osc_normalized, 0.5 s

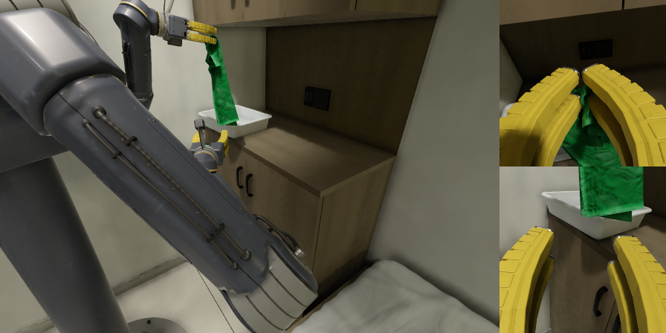R 479 -114 968, 82 57 3, 57 -82 0, 56. L 597 -39 1262, 91 -36 -19, -37 -93 0, 2. Camera -66 -660 1260, 71 52 -47, 58 -81 -2

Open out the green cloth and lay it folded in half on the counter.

[0.000, 0.000, 0.000, 0.000, 0.000, 0.000, 0.00, -0.103, -0.076, 0.003, -0.008, -0.029, -0.007, 1.00]
